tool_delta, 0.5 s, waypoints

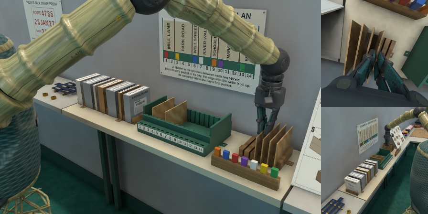R 341 483 901, 0 100 0, -77 -1 64, 10. Base. Camera 585, -1 40 92, 100 3 0

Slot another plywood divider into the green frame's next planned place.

R500500499500500500490 B500500500
